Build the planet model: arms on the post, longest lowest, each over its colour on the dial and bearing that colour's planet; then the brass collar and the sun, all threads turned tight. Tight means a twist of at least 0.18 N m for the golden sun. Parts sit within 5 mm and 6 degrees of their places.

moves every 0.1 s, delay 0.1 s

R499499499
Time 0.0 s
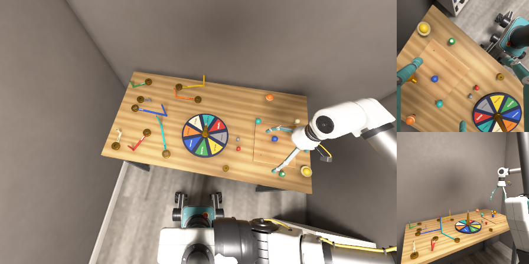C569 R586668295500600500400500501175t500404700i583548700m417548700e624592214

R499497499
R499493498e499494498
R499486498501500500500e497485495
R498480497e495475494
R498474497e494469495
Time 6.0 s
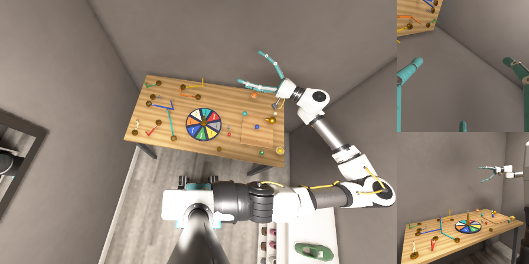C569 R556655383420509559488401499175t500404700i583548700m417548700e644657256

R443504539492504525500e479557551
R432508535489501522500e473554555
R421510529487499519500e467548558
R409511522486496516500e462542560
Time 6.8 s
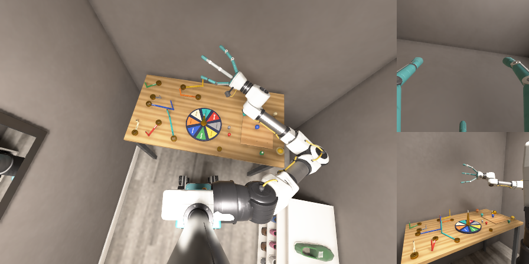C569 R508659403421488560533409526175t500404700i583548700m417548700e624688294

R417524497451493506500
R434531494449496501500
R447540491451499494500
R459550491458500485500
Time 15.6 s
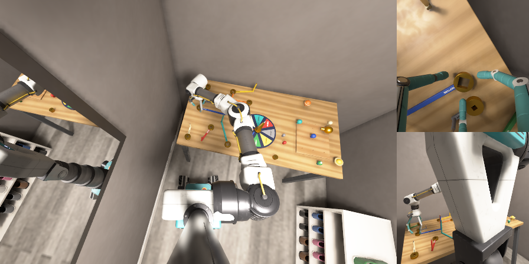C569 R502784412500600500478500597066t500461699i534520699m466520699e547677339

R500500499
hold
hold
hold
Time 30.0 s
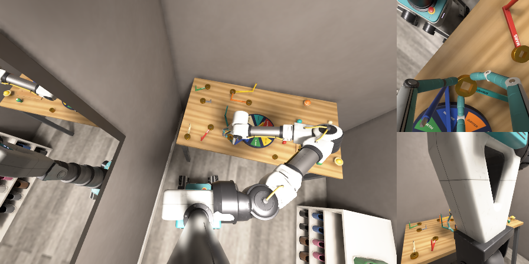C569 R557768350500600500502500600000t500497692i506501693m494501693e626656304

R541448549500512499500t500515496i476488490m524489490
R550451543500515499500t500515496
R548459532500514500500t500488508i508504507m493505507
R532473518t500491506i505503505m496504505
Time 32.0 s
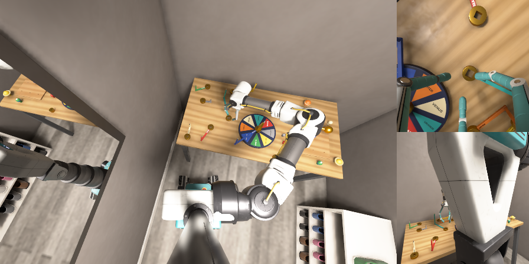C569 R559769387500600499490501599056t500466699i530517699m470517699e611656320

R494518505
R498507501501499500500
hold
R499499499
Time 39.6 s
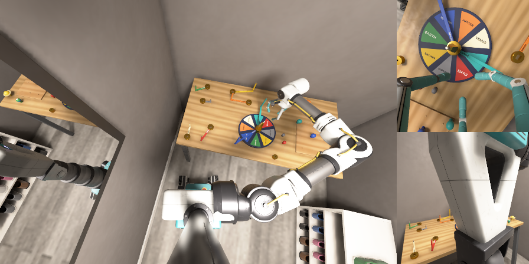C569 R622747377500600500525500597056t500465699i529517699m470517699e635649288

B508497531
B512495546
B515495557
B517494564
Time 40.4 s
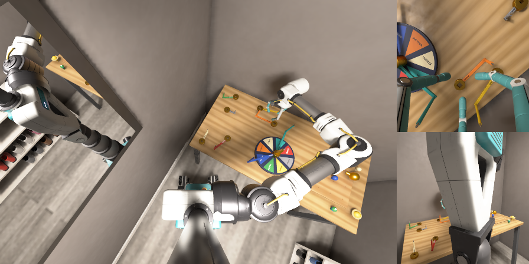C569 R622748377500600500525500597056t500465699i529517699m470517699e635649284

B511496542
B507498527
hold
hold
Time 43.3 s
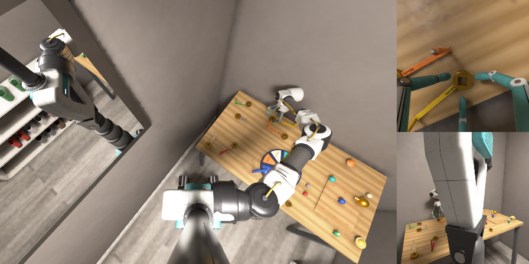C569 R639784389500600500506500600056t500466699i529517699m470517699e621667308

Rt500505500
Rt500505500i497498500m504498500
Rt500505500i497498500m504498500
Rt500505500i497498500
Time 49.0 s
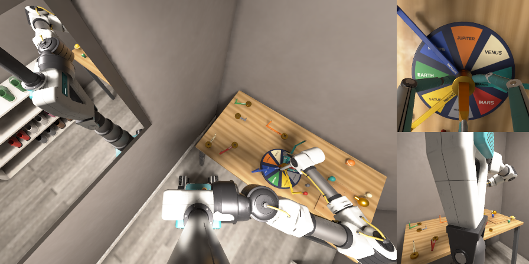C569 R638774297500600500589500545039t500477698i522514699m476515699e638662213

R499496500t500499500i501500500m499500500e502492503
R499493500t500499500i501501500m499501500e502491503
R499481500t500499500i501501500m499501500
R499467502t500499500i502501500m499501500
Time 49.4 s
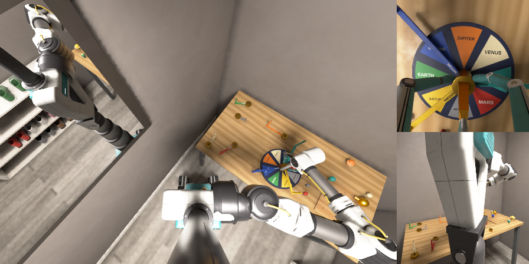C569 R638773297500600500589500545044t500474698i524515699m474516699e638660213

R502451511t500494500i505502500m496502500
R506442524t500492500m496501500e502501505
R512446542t500494500i504501500
R516457558500501500500t500497501
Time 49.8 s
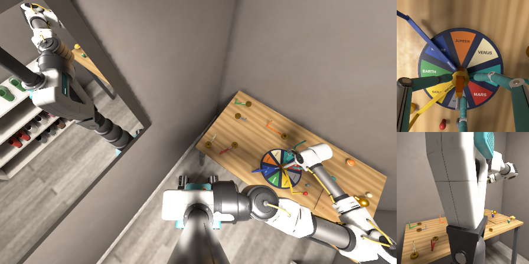C569 R639757302500600500589500545054t500467698i529517699m471518699e638659214

R519473570
R521485576500502500500
R521495578500502500500
R521504577500502500500
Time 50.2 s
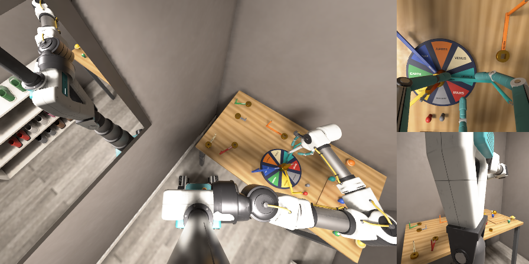C569 R646749324500600500590500543056t500465699i530517699m470517699e644656237

R520518573
R518532566501502499500
R514548552501501499500
R510558536e489505561
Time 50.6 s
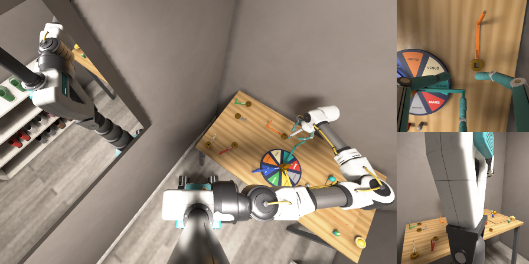C569 R652754345499600499591501542056t500465699i530517699m470517699e644655257

R505556519
R503545508
R501526501
R500513498
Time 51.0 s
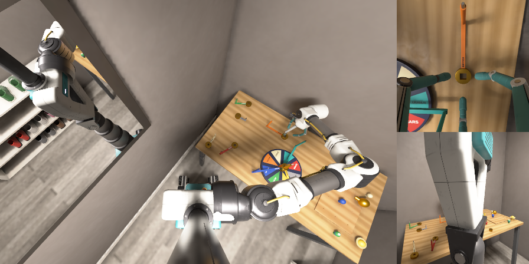C569 R655773354499600499591501541056t500465699i530517699m470517699e640656274

hold
hold
hold
hold
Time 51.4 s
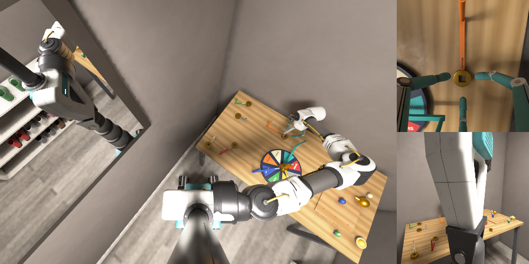C569 R655775354500600500591500542056t500465699i530517699m470517699e640656274

hold
hold
R498497498
R498497497
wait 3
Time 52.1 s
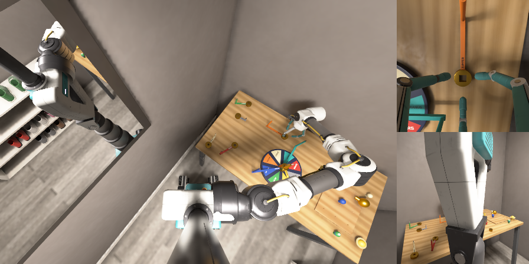C569 R655775354500600500591500541056t500465699i530517699m470517699e640656274

R500512499
R501525498
R501534497
R500533498t500503500i498499500m502499500
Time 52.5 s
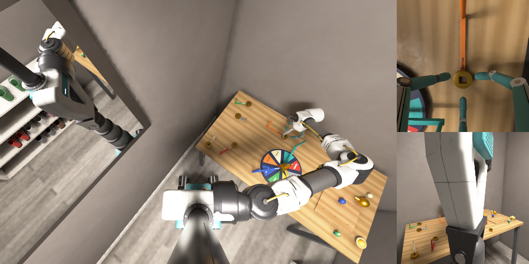C569 R656782354500600500591500542056t500465699i530517699m470517699e639658277

R499522498t500505500i496498500m503498500
Rt500505500m503498500
Rt500505500i496498500m503498500
Rt500505500i496498500m503498500
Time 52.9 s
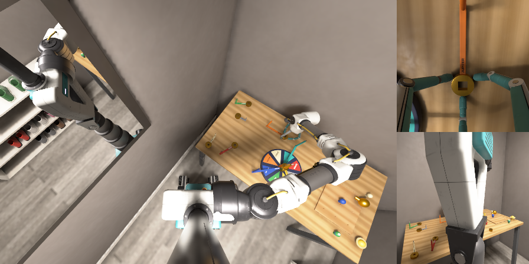C569 R656788354500600500591500542048t500471699i526515699m473516699e638660279

Rt500505500m503498500
Rt500499500i497498501m503498501
Rt500506498i493495498m508495498
Rt500518494i478487492m522487492
Rt500529490i465481485m535481485
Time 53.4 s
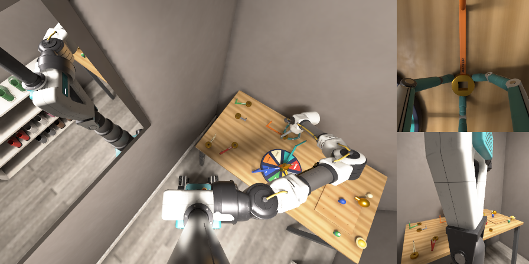C569 R656788354500600500591500542041t500474699i524513699m476514699e638660279

R498496499t500530489i463479483m537480484
R498487499t500529490m536479484
R499474499t500528491i463479483
R498455496t500527491m536478484
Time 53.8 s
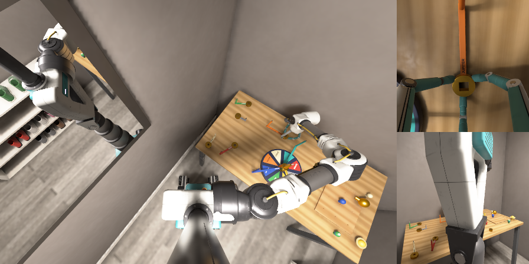C569 R655785353500600500591500542039t500477698i523513699m477514699e639660277

R497438492e510483471
R494428483
R490425473
R486431459500501500500
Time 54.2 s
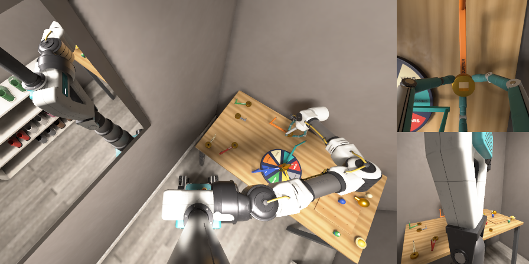C569 R654765349500600500591500541039t500476698i523513699m477514699e642655264

R484439448
R481450438
R479459432499501500500
R477466428i462479483m537479484e492512426
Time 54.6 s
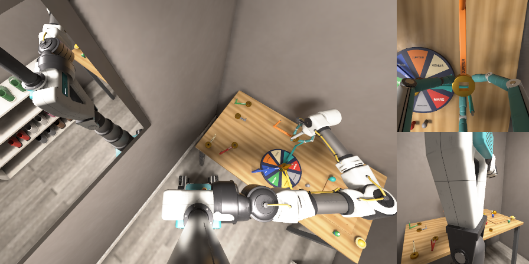C569 R649747331500600501591499541039t500476698i523513699m477514699e644656239

R477470426e486515424
R476475425499501501500e481514425
R476480427e477511430
R480491441e478509442
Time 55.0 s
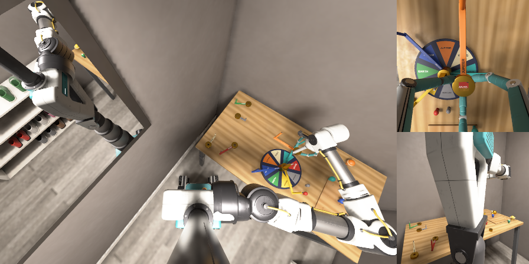C569 R641739308500600501592499540039t500476698i523513699m477514699e638661215

R486501458
R492505477
hold
hold
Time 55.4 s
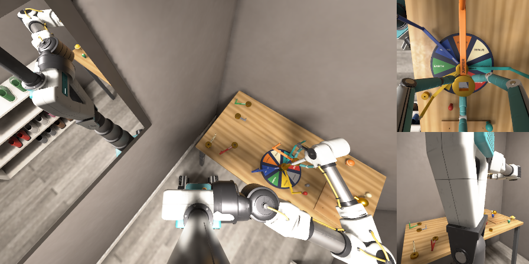C569 R638740297500600500592500540039t500476698i523513699m477514699e634663205

Rt500526492m538480484
hold
hold
hold
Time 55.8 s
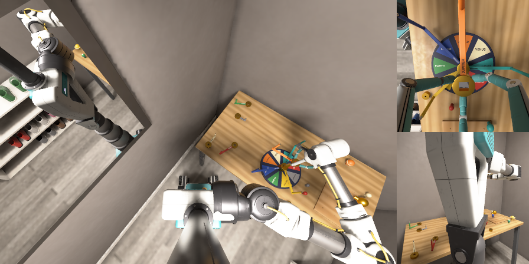C569 R638740297500600500592500540039t500476698i523513699m477514699e634663205

Ri461480483
R499499501
hold
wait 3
R497508500500502500500
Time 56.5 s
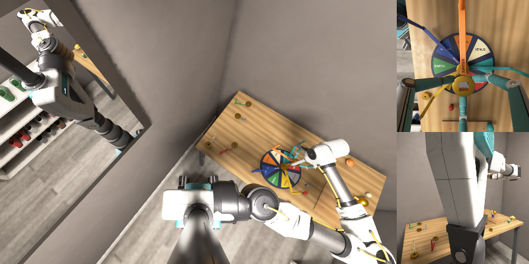C569 R638741297500600500592501539039t500477698i523513699m477514699e634663205

R496519499500504500500
R497534499e502501504
R498545499e503501506
R498552500e504503508
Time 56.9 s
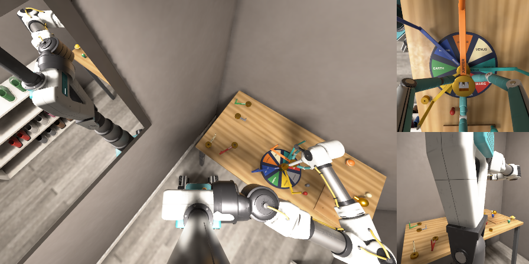C569 R638748297499600499593501536039t500477698i523513699m477514699e634662205

R498553500i461480482m538480483e505502511
R499546499501500499500
R499536499
R499525499
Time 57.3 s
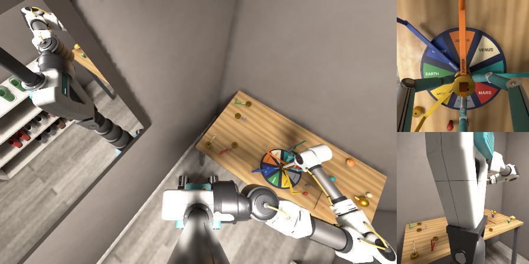C569 R638764297500600500593500536039t500477698i523514699m477514699e636662209

R498517500
R499509500
R499504500
Rt500525493i460481482
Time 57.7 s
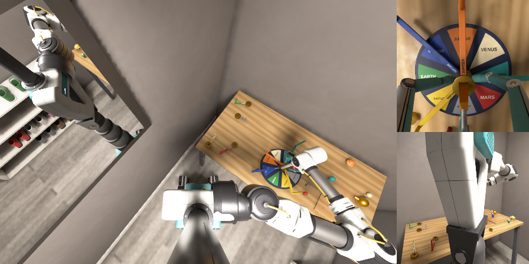C569 R638770297500600500593500536039t500476698i522513699m477514699e637662211

hold
hold
Rt500513496i480490493m520490493
R498498500t500500499i500499500m501500500
R498496500t500499500i501500500m500501500
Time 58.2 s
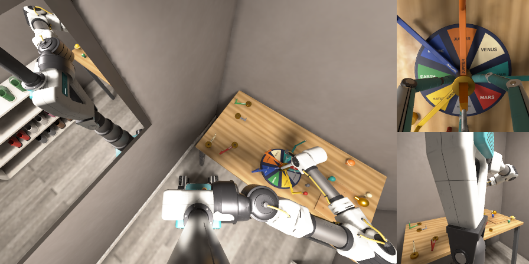C569 R638770297500600500593500536039t500476698i522514699m476514699e637662211

R499493500t500499500i501501500m499501500
R499482500t500498500i501501500m499500500
R499468500t500498500i502501500m499501500e496501491
R498449502t500493501i505502500m496502500e495501489
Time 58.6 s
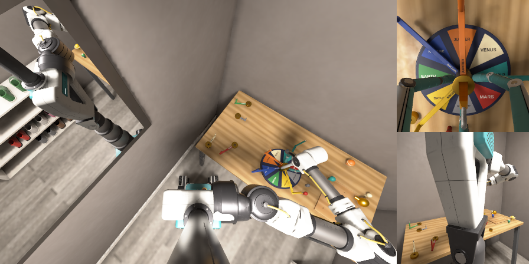C569 R638768297500600500593500536044t500474698i524515699m473516699e637662210

R495436506500499500500t500493501i505502500e496501492
R488432518499496500500e503500507
R480437532499491500500m499500500e511498527
R470453547499484500500t500499500e518495546
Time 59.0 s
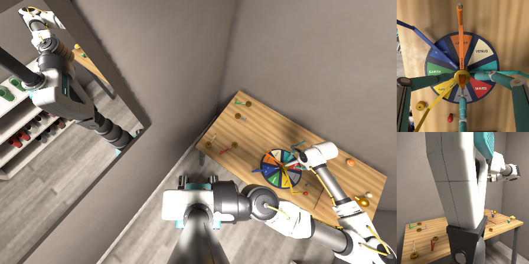C569 R637750299500600501593500537056t500466699i529517699m470518699e635662208

R461470556499478500500e521491560
R452486558500471500500
R445499556500466500500
R440508551500462501500
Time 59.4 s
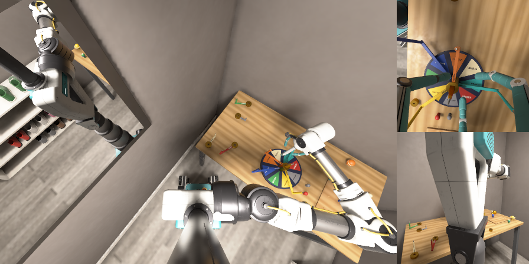C569 R626737316500600500582500557056t500466699i530517699m470518699e642658225

R435515545500460501500
R432519536500459501500e501489570
R429522529500459500500e497491568
R427525521501462500500e493493566
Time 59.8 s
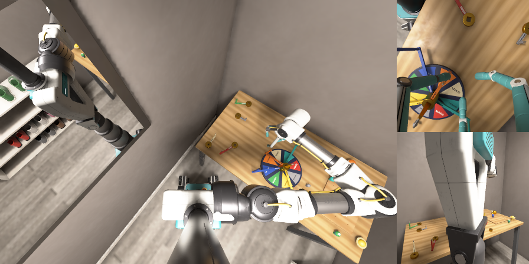C569 R602743332500600499544501590056t500466699i530517699m470518699e644654256

R427529514501466501500e488497564
R429534508501472501500
R434540503501477501500
R443550498500484501500
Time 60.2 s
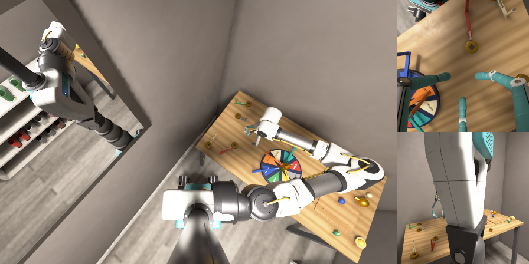C569 R582752338501600500511500599056t500466699i530517699m470518699e641653273

R454556496500489501500
R470552496
R483542497501497501500
R493526498
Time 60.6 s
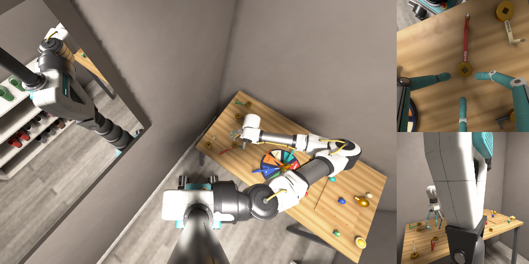C569 R566771337501600499495501600056t500466699i530517699m470518699e634661291

hold
R499504499
Re501496499
hold
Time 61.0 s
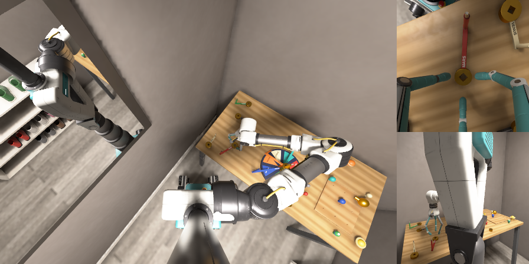C569 R564776337500600500494500600056t500466699i530517699m470518699e633663292

hold
hold
hold
R498512500
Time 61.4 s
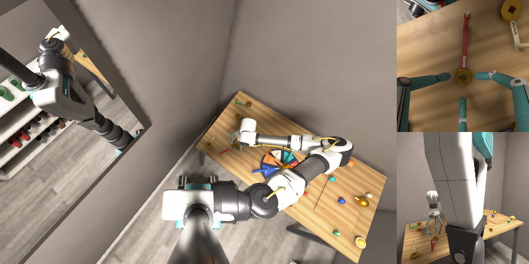C569 R565776337500600500494500600056t500466699i530517699m470518699e633662292

R498525501
R498533500
R499532500t500502500i498499500m502499500
R499522499t500504500i496498500m504498500
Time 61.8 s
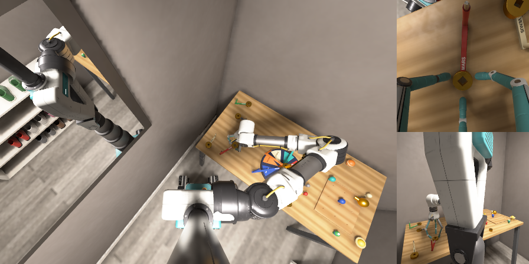C569 R564784337500600500494500600056t500466699i530517699m470518699e631665294

Rm504498500
Rt500504500i496498500m504498500
Rt500504500i496498500m504498500
Rt500504500i496498500m504498500
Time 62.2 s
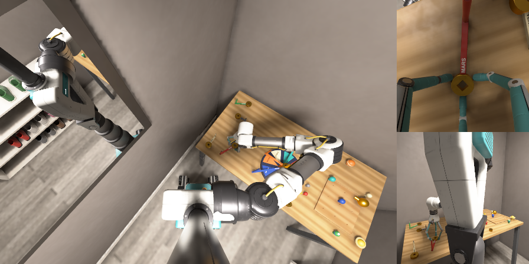C569 R564789337500600500494500600044t500471699i524514699m475515699e630668295

Rt500499500i497498500m504497500
Rt500504499i495497499m506496499
Rt500516496i481489494m520488494
Rt500528491i468482487m532482487
R499497499t500531489i463479483m537479483
R499488499t500529490i464479484m536478483
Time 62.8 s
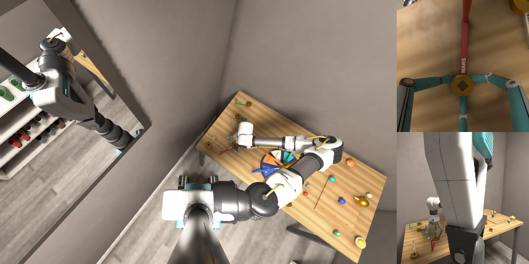C569 R564789337500600500494500600039t500475698i522513699m478515699e630668295

R500475500m536476483
R503456500500498500500t500527491
R509439500500496500500e515472478
R520431501500491500500e519468468
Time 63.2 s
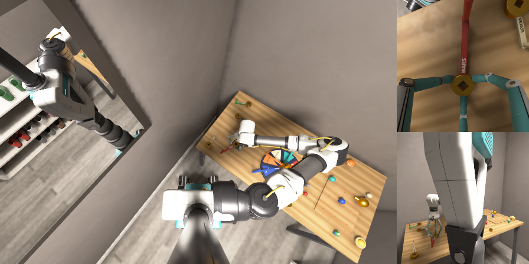C569 R565780337500600500493500600039t500475698i522513699m478514699e632665293

R533431501500484500500
R543438499500475500500
R550446497500467500500
R549457495499462499500
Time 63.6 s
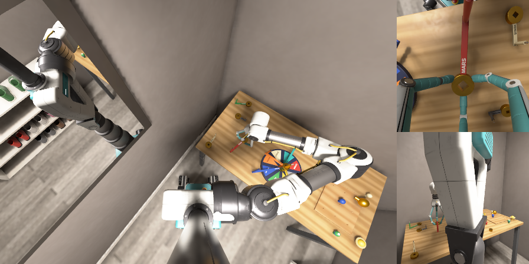C569 R576758338499600501474499596039t500475698i522513699m478514699e639655280

R547466494499460499500
R542473493500459499500
R539478491500458499500
R536481489500458499500
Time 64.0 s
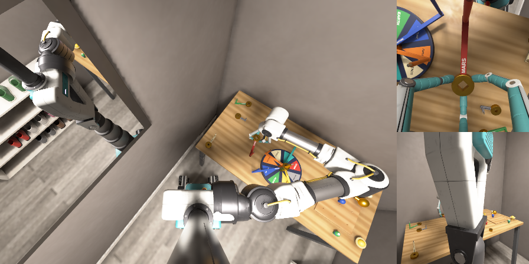C569 R593746336499600500430499571039t500475698i522513699m478514699e643653261

R534483488500458499500
R533485486500458500500
R532486485500458500500
R530486484500458500500
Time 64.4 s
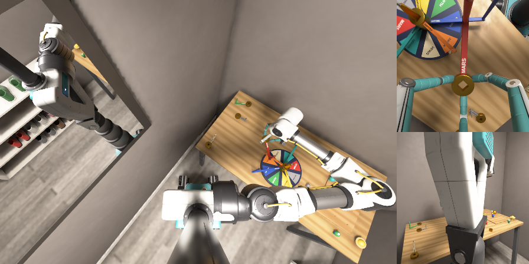C569 R604742333499600500407499536039t500475698i522513699m478514699e644654252

R529486483500458499500
R528487481500458499500e498508467
R528487479500458499500e497510466
R527488477500459499500e496511466
